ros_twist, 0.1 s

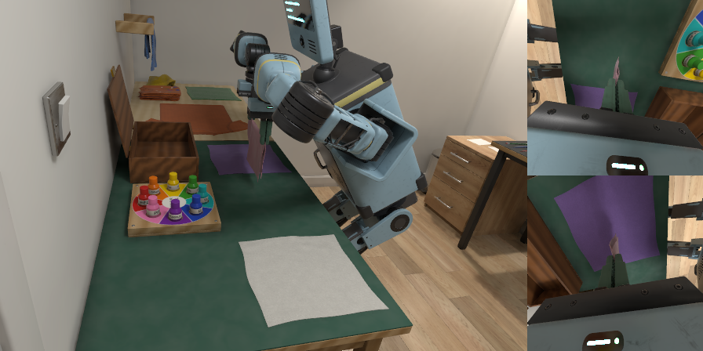R 346 -109 173, 0 -1 -100, -100 -2 0, 2. L 342 117 171, -1 0 -100, 100 1 -1, 2. Base. Camera 574 1093 551, -22 -87 -44, -98 19 11

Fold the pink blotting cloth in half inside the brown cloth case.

right_twist: {linear: {x: 0.000, y: 0.000, z: 0.000}, angular: {x: 0.00, y: 0.00, z: 0.00}}
right_gripper: {position: 0.003}
left_twist: {linear: {x: 0.000, y: 0.000, z: 0.000}, angular: {x: 0.00, y: 0.00, z: 0.00}}
left_gripper: {position: 0.003}
cmd_vel: {linear: {x: 0.005, y: -0.044}, angular: {z: 0.00}}
